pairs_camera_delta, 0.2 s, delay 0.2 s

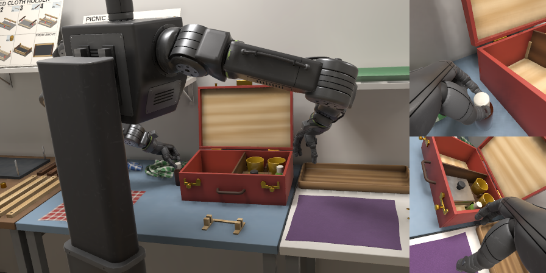R 307 60 1374, 8 95 29, -41 -24 88, 66, tips 13 0 104, 20 79 105, 5 78 106, -8 34 55, -18 33 50. L -102 103 1694, 57 82 -3, -47 30 -83, 9, tips 12 -24 104, 13 -54 105, 6 -36 55, -8 -34 50, -18 -33 45. Base. Camera 1468, -8 -95 -29

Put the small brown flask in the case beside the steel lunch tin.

R: position x=+0 y=+0 z=+0 grip=-1 thumb thumb_x=+0 thumb_y=+0 thumb_z=+0 index index_x=+0 index_y=+1 index_z=+0 middle middle_x=+0 middle_y=+1 middle_z=+0 ring ring_x=+0 ring_y=+0 ring_z=-1 little little_x=+0 little_y=+0 little_z=+0 | L: position x=-2 y=-20 z=-6 grip=-9 thumb thumb_x=+1 thumb_y=-17 thumb_z=-5 index index_x=+2 index_y=+17 index_z=-5 middle middle_x=+0 middle_y=-1 middle_z=-2 ring ring_x=+0 ring_y=-1 ring_z=-3 little little_x=+0 little_y=-1 little_z=-2 | base forward=+0 left=+0 turn_left=+0.0
